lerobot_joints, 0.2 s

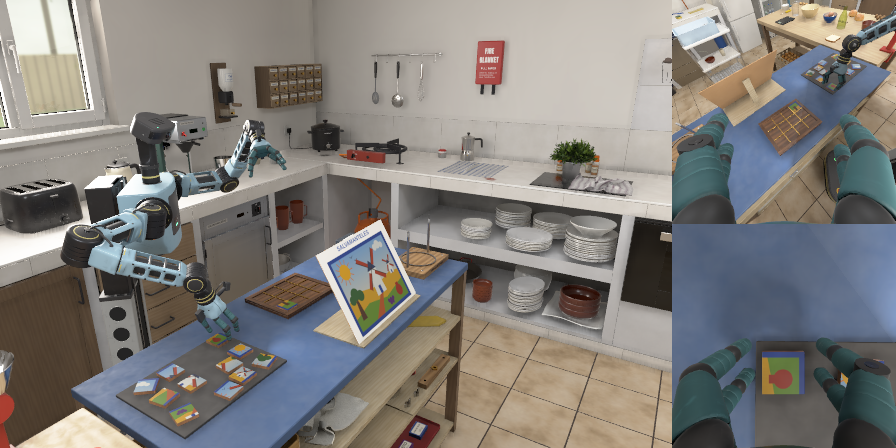R joints 77 124 -104 131 -85 51 -136, 274 -411 45, 25 26 -93, 72 -70 0, 66, tips 19 -41 131, 19 41 131, -19 42 131, -19 -42 131. L joints 77 39 -31 100 -73 89 -115, 464 84 436, 15 -80 -58, -99 -9 -13, 112, tips 19 66 131, 19 -66 131, -19 -66 131, -19 66 131. Torso joints 727. Base. Camera 389 -1820 848, 17 93 -32, 98 -18 -2
{"right_j1.pos": 76.9, "right_j2.pos": 124.4, "right_j3.pos": -104.1, "right_j4.pos": 131.0, "right_j5.pos": -84.9, "right_j6.pos": 50.6, "right_j7.pos": -136.5, "right_grip.pos": 59, "right_thumb_x.pos": 18.6, "right_thumb_y.pos": -41.3, "right_thumb_z.pos": 131.0, "right_index_x.pos": 18.6, "right_index_y.pos": 41.2, "right_index_z.pos": 131.2, "right_middle_x.pos": -18.6, "right_middle_y.pos": 41.9, "right_middle_z.pos": 130.8, "right_ring_x.pos": -18.6, "right_ring_y.pos": -41.6, "right_ring_z.pos": 131.0, "left_j1.pos": 76.6, "left_j2.pos": 39.2, "left_j3.pos": -30.7, "left_j4.pos": 100.0, "left_j5.pos": -73.0, "left_j6.pos": 89.4, "left_j7.pos": -115.5, "left_grip.pos": 100, "left_thumb_x.pos": 18.6, "left_thumb_y.pos": 66.1, "left_thumb_z.pos": 131.0, "left_index_x.pos": 18.6, "left_index_y.pos": -66.2, "left_index_z.pos": 131.0, "left_middle_x.pos": -18.6, "left_middle_y.pos": -66.2, "left_middle_z.pos": 131.0, "left_ring_x.pos": -18.6, "left_ring_y.pos": 66.2, "left_ring_z.pos": 131.0, "t1.pos": 726.6, "forward.pos": 0.0, "left.pos": 0.0, "turn_left.pos": 0.0}

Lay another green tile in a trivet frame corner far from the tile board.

{"right_j1.pos": 76.7, "right_j2.pos": 124.6, "right_j3.pos": -104.8, "right_j4.pos": 130.7, "right_j5.pos": -84.9, "right_j6.pos": 50.0, "right_j7.pos": -137.2, "right_grip.pos": 59, "right_thumb_x.pos": 18.6, "right_thumb_y.pos": -41.3, "right_thumb_z.pos": 131.0, "right_index_x.pos": 18.6, "right_index_y.pos": 41.2, "right_index_z.pos": 131.2, "right_middle_x.pos": -18.6, "right_middle_y.pos": 42.1, "right_middle_z.pos": 130.8, "right_ring_x.pos": -18.6, "right_ring_y.pos": -41.7, "right_ring_z.pos": 130.9, "left_j1.pos": 76.6, "left_j2.pos": 39.2, "left_j3.pos": -30.7, "left_j4.pos": 100.0, "left_j5.pos": -73.0, "left_j6.pos": 89.4, "left_j7.pos": -115.5, "left_grip.pos": 100, "left_thumb_x.pos": 18.6, "left_thumb_y.pos": 66.1, "left_thumb_z.pos": 131.0, "left_index_x.pos": 18.6, "left_index_y.pos": -66.2, "left_index_z.pos": 131.0, "left_middle_x.pos": -18.6, "left_middle_y.pos": -66.2, "left_middle_z.pos": 131.0, "left_ring_x.pos": -18.6, "left_ring_y.pos": 66.2, "left_ring_z.pos": 131.0, "t1.pos": 726.5, "forward.pos": 0.1, "left.pos": -0.1, "turn_left.pos": 0.0}
